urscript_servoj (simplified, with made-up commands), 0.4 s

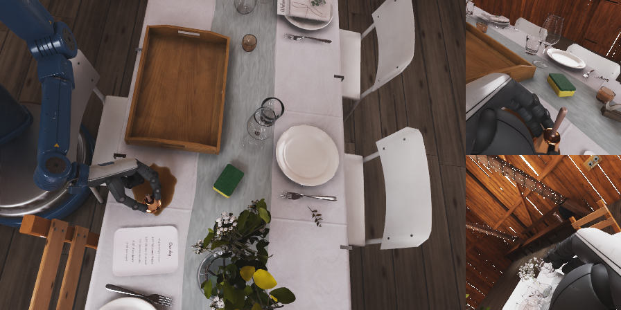R joints 10 15 -13 126 13 -48 90, 743 -89 402, 54 82 -17, 84 -55 1, 136, tips 21 -15 175, 30 148 177, 6 149 178, -18 150 173, -40 147 146. L joints 1 14 -28 105 -47 -89 145, 671 297 50, 78 13 -61, 17 -99 0, 31, tips 22 -38 176, 34 -88 178, 9 -92 178, -14 -59 80, -31 -59 73. Torso joints 464. Camera 930 240 1101, -18 31 -93, 65 75 12
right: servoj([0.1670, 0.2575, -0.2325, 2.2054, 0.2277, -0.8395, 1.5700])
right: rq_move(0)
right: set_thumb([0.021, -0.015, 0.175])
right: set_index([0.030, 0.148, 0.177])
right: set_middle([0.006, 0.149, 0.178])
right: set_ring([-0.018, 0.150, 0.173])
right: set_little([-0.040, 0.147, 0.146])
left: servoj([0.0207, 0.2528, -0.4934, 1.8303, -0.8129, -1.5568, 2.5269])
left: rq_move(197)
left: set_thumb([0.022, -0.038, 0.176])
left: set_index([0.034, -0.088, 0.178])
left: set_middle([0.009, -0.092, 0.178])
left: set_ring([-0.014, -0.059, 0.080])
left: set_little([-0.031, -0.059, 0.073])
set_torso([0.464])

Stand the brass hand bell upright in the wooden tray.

left: servoj([0.0225, 0.2506, -0.4911, 1.8426, -0.8144, -1.5651, 2.5158])
left: rq_move(225)
left: set_thumb([0.023, -0.057, 0.172])
left: set_index([0.033, -0.079, 0.175])
left: set_middle([0.009, -0.082, 0.174])
left: set_ring([-0.015, -0.061, 0.079])
left: set_little([-0.030, -0.058, 0.073])
